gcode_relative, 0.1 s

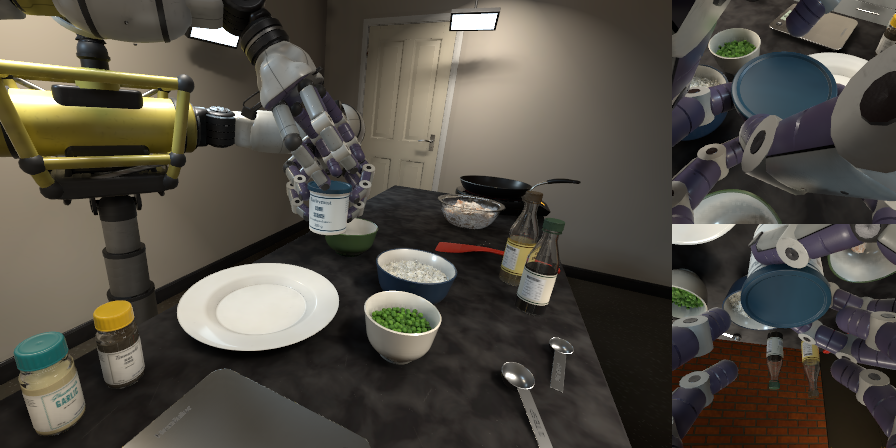R 782 325 242, 44 39 -81, -67 74 0, 101, tips 29 -64 235, 29 63 234, -29 63 234, -29 -63 234. L 753 323 156, 71 -51 -49, -58 -81 0, 75, tips 30 50 234, 29 -51 234, -29 -43 233, -29 43 233. Camera 1274 -78 337, -73 60 -33, 61 79 6

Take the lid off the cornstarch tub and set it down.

T1 G91 G1 X-0.1 Y0.3 Z-4.6 A0.0 B0.0 C0.0 S102.2
T2 G91 G1 X-0.5 Y-0.1 Z0.3 A0.0 B0.0 C0.0 S59.4
